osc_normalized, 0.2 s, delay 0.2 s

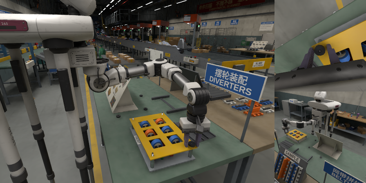R 595 -355 84, 1 0 -100, -97 24 -1, 38. Base. Camera 217 -794 534, 27 89 -36, 96 -29 -1

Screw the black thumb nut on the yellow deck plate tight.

[0.002, 0.000, 0.000, -0.002, 0.002, 0.637, 0.31, 0.000, 0.000, 0.000]
